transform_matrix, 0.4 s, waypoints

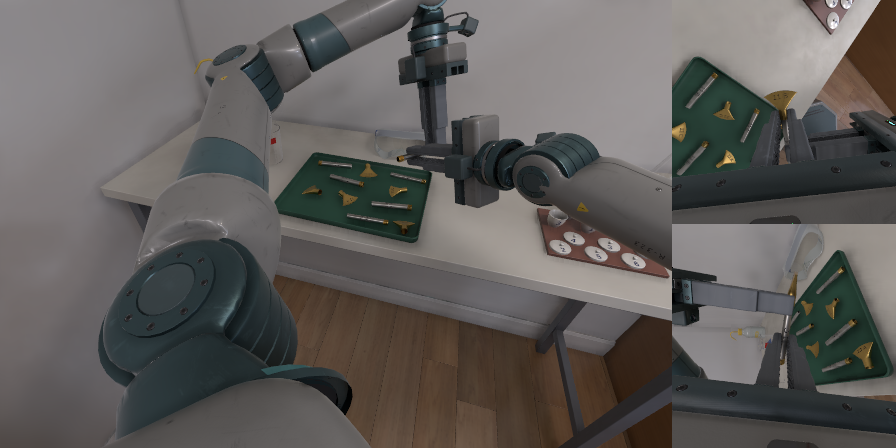R 483 501 162, -1 93 -38, -1 -38 -93, 10. L 538 510 166, 0 -38 -93, 1 -93 38, 12. Camera 94 79 470, 35 67 -65, 89 -46 0
right matrix: 1.000 -0.006 -0.006 0.483 0.004 -0.378 0.926 0.501 -0.008 -0.926 -0.378 0.162; gripper: 0.010
left matrix: 1.000 0.010 0.000 0.538 0.009 -0.926 -0.377 0.510 -0.003 0.377 -0.926 0.166; gripper: 0.012

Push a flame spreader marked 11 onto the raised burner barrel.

right matrix: 1.000 -0.005 -0.008 0.488 0.006 -0.378 0.926 0.501 -0.007 -0.926 -0.378 0.163; gripper: 0.000
left matrix: 1.000 0.009 -0.001 0.538 0.008 -0.926 -0.377 0.510 -0.005 0.377 -0.926 0.166; gripper: 0.000
